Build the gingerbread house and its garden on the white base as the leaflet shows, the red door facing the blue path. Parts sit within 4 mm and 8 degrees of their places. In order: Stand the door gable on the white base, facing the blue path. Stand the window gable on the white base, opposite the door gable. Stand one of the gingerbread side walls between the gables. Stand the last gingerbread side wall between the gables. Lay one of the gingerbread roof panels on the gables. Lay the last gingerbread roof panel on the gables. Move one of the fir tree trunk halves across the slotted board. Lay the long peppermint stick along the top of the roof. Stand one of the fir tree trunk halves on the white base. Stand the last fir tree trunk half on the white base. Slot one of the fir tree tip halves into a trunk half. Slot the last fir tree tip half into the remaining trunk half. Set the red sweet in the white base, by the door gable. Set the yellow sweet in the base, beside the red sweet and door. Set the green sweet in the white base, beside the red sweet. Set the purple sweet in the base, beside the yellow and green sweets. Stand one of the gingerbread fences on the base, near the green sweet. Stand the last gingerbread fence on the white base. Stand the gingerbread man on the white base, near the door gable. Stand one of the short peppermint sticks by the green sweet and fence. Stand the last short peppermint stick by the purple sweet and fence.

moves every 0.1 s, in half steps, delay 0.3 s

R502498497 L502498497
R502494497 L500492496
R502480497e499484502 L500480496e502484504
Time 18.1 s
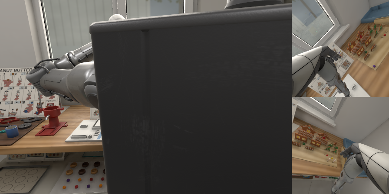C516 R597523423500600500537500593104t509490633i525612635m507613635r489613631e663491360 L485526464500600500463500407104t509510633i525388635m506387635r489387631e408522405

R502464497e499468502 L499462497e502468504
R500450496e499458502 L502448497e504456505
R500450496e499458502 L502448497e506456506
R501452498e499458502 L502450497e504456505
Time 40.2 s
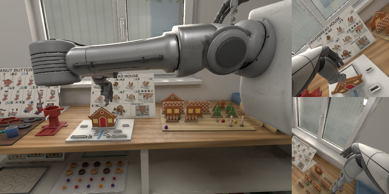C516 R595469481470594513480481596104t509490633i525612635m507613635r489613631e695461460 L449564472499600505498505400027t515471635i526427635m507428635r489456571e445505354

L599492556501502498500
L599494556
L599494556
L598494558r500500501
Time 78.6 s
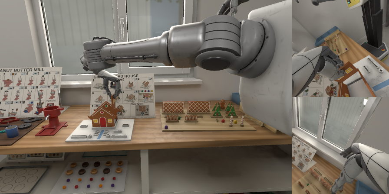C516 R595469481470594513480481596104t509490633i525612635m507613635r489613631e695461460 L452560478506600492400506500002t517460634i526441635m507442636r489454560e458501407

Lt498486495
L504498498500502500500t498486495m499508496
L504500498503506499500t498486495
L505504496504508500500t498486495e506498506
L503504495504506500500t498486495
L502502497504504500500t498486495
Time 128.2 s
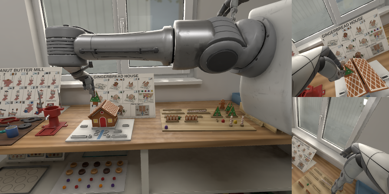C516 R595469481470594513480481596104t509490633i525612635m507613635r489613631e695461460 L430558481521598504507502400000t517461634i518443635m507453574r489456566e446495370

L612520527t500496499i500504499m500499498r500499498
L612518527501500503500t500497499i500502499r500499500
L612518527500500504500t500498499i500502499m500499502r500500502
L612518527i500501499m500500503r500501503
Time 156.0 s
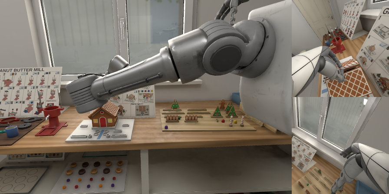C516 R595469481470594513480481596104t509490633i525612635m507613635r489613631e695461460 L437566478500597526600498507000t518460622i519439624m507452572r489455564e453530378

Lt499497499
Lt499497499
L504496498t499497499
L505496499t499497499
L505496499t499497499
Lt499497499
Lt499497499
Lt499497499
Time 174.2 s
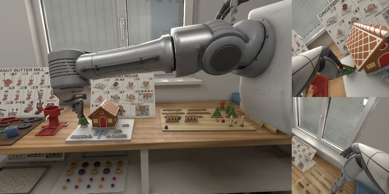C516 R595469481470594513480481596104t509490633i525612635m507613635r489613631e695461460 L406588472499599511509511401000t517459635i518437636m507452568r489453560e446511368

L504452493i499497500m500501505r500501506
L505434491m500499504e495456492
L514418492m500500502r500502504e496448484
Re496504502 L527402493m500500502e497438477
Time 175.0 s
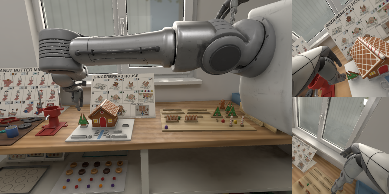C516 R595469481470595513480481596104t509490633i525612635m507613635r489613631e695461460 L408569470499599511509511401015t515471634i517427635m507453577r489457571e445497362

L614492516500502500500
L613504518500502500500
L613508518500502500500
L613508518
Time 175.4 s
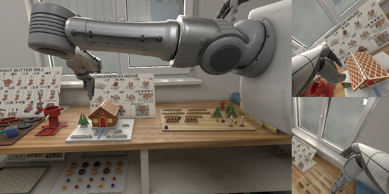C516 R595469481470594513480481596104t509490633i525612635m507613635r489613631e695461460 L427557472497599510510510401015t515471634i517427635m507453579r489457571e445487358

L614506519499502502500
L614508519
L613508518
L613508518500500500500
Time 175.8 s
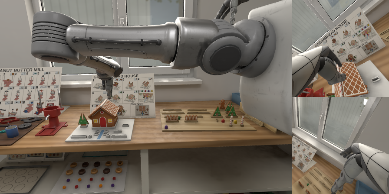C516 R594469481470595513480481596104t509490633i525612635m507613635r489613631e695461460 L454559477496599510508510401015t515471634i517427635m507453580r489457571e445495361

L613508518499500502500
L614506519e518556571
L614508519499502502500
L613508518
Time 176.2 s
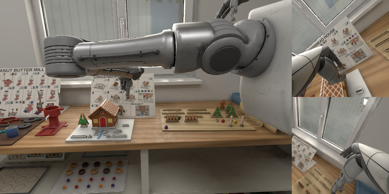C516 R595469481470594513480481596104t509490633i525612635m507613635r489613631e695461460 L475560481495599509508510401015t515471634i517427635m507453580r489457571e446505368

L613508518499502502500
L613506518501502503500
L613508518
L613508518499500502500
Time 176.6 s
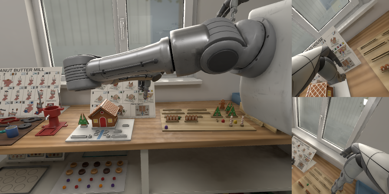C516 R595469481470594513480481596104t509490633i525612635m507613635r489613631e694461460 L501563486494599509508509401015t515471634i517427635m507453580r489457571e452520388

L613508518498500503500e565536590
L613508518e572530587
L613506518499502502500e578530581
L611508517499502502500e582528577
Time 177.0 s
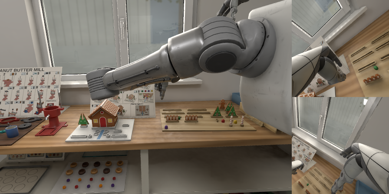C516 R595469481470595513480481596104t509490633i525612635m507613635r489613631e694461460 L525565491493599508507509401015t515471634i517427635m507453580r489457571e465530407

L611508517e587524573
L611508517501500503500e589516569
L611506517501502503500
L610506519
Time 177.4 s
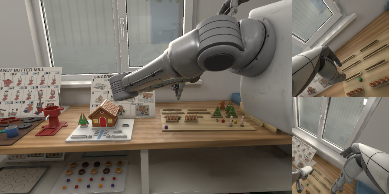C516 R595469481470594513480481596104t509490633i525612635m507613635r489613631e694461460 L546567495491599507506508400015t515471634i517427635m507453580r489457571e477535419

L610508519
L611508517499500502500
L611506517e603496542
L611508517501502503500e601490537
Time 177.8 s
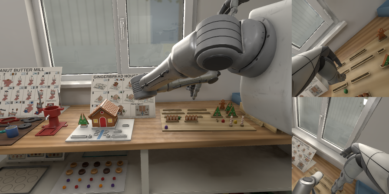C516 R595469481470594513480481596104t509490633i525612635m507613635r489613631e694461460 L570569499489599507505508400015t515471634i517427635m507453580r489457571e497538433

L608508518e599490529
L608508518e603490522
L608508518e606488517
L606510517502502501500
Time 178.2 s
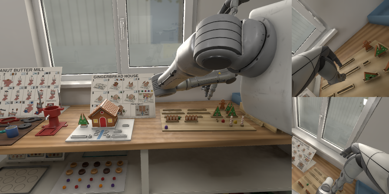C516 R595469481470594513480481596104t509490633i525612635m507613635r489613631e694461460 L594571504487599506505507400015t515471634i517427635m507453580r489457571e520538443

L595514517
L580520515e582484500
L552524510501500498500e552478503
L519526504e521484503
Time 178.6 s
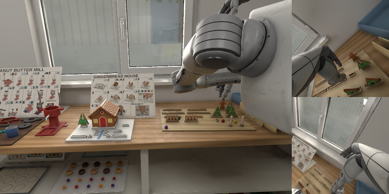C516 R595469482470594513480481596104t509490633i525612635m507613635r489613631e694461460 L620574509486599506504506400015t515471634i517427635m507453580r489457571e549535447

L497522501
L493512500
L496504500
L499500497
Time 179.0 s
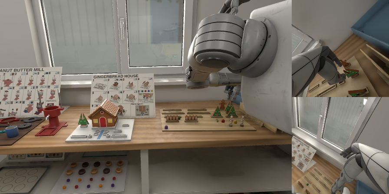C516 R596469481470594513480481596104t509490633i525612635m507613635r489613631e694461460 L630579511485599505504506400015t515471634i517427635m507453580r489457571e556532447

hold
hold
L497498498
hold
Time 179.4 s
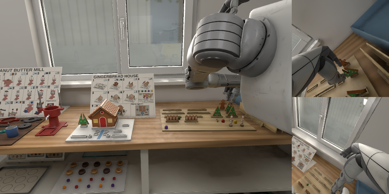C516 R595469481470594513480481596104t509490633i525612635m507613635r489613631e694461460 L630581511486599506504506400015t515471634i517427635m507453580r489457571e555532447

hold
L495498497
L492500498
hold
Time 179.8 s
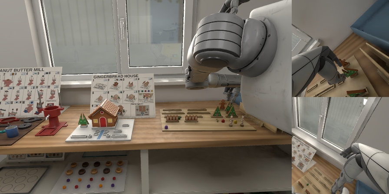C516 R595469481470594513480481596104t509490633i525612635m507613635r489613631e694461460 L630581511486599506504507400015t515471634i517427635m507453580r489457571e555532447

hold
hold
L497514498t500499500i500502500
L493532500t501497500i500504500
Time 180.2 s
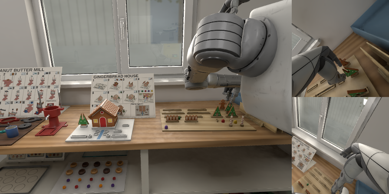C516 R595469481470594513480481596104t509490633i525612635m507613635r489613631e694461460 L629581511486599506504506400015t515471634i517427635m507453580r489457571e554533447

L493534500i500504500
L493522500t501497500i500504500
L497510498t500498501i500504500
L498502496t500498501i500505500
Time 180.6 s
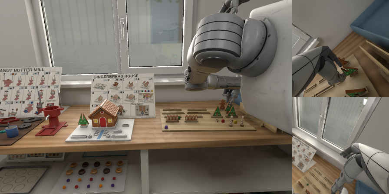C516 R595469481470594513480481596104t509490633i525612635m507613635r489613631e694461460 L628585511486599506504506400013t515470634i517429635m507453580r489457571e554534446

Lt500497500i500505500
Lt501495500i501505500
Lt501495500i501505500
Lt501496500i501505500
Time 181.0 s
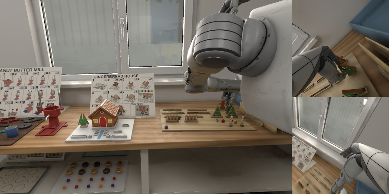C516 R595469481470594513480481596104t509490633i525612635m507613635r489613631e694461460 L628588512486599506504506400008t516467634i517434635m507453580r489457571e554536445

Lt501495500i500505500
Lt501495500i500505500
Lt500497499i500503499
Lt501493497i502509496m500500498r500500498
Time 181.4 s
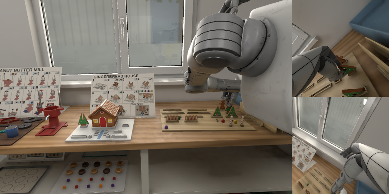C516 R595469482470594513480481596104t509490633i525612635m507613635r489613631e694461460 L628588512486599506504506400000t516462634i518440636m507453580r489457571e554536445

L498488499t501488495i503514493m500500496r500500497
L497474498t501485495r500500497
L490458494t501484495i502514495m500500497r500500497e486478512
L477448491502500501500t501486495m500500497r500500497
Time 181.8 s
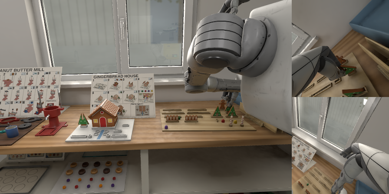C516 R595469481470594513480481596104t509490633i525612635m507613635r489613631e694461460 L628588512486599506504507400000t517461635i518442636m507452580r489457571e554536445

L448446485501500503500t501487496i502515495m500500497r500500497
L417454479t501487496m500500497r500499497
L397468474498500503500t501487496i503515494m500500497r500499497
L389482471t501486496m500500497r500499497e399502494
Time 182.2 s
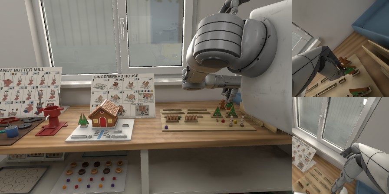C516 R595469481470594513480481596104t509490633i525612635m507613635r489613631e694461460 L625579511486599507504508400000t517459634i518442636m507452575r489457566e547532448

L388490473500498504500t501486496m500500497r500499497e398500488
L388496473499498506500t501486495m500500497e400502480
L387498470t501486495m500499497r500499498e401504474
L387498470498500503500t501486495r500498499e400498469
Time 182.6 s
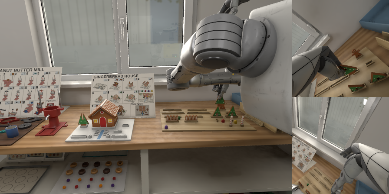C516 R595469481470594513480481596104t509490633i525612635m507613635r489613631e694461460 L606573506484599507504507400000t517460634i519442636m507452572r489456563e531533447

L386498472500500504500t501487495
L386498472499498506500t501487495
L387498470t501487496
L389498471498500503500t501486496e408484448
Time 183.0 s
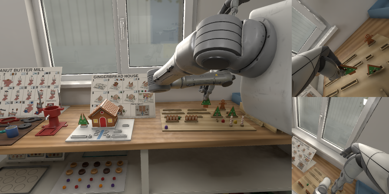C516 R595469481470594513480481596104t509490633i525612635m507613635r489613631e695461460 L582573500482598507504508400000t517459634i519442636m507452568r489454560e509533441

L389498471500500504500e408478443
L389498471500498504500e414480437
L389500471500498504500e419476433
L389498471
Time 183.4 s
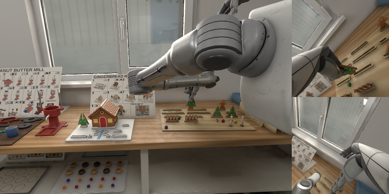C516 R595469481470594513480481596104t509490633i525612635m507613635r489613631e695461460 L558572494479598507504508400000t517460634i519442636m507451568r489453560e488532430

L391496472498500503500
L391498472500500504500
L391498472500498504500e438460421
L392498471500498504500e441452419
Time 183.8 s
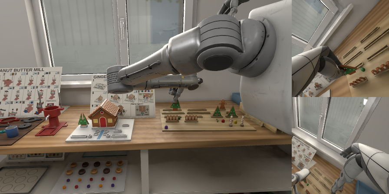C516 R595469481470594513480481596104t509490633i525612635m507613635r489613631e695461460 L534572489477597507504508400000t517459634i519442636m507451568r489453560e470527415

L392496471
L391496472500500504500
L391498472
L394500472501498503500
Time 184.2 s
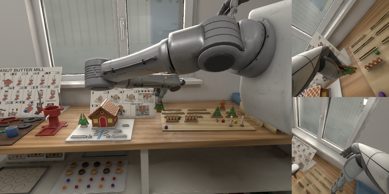C516 R595469481470594513480481596104t509490633i525612635m507613635r489613631e695461460 L508572482473596506505508400000t517459634i519442636m507451568r489453560e453515393

L394506472501498503500e478452431
L397512474500500504500e485460442
L416524478e492480455
L440532483501500503500e496498475
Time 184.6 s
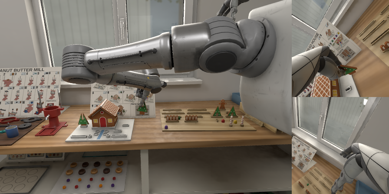C516 R595469481470594513480481596104t509490633i525612635m507613635r489613631e695461460 L487572477472596506505508400000t517459634i519442636m507451568r489453560e448508379

L468536491e500512493
L490530497
L501516498
L504506498
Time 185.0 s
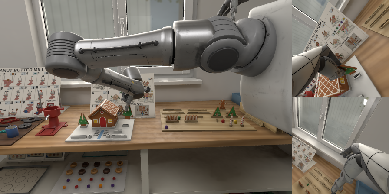C516 R594469481470594513480481596104t509490633i525612635m507613635r489613631e695461460 L468577472470595506504508400000t517459634i519442636m507451568r489453560e446502369

L504500498
hold
hold
Lt504486495
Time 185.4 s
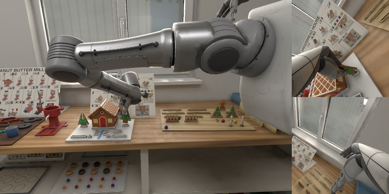C516 R595469482470594513480481596104t509490633i525612635m507613635r489613631e695461460 L466582472469595506505508400000t517459634i519442636m507451568r489453560e446504369

hold
hold
L505498499
L508496498t504487495i501515494
Lt504487495
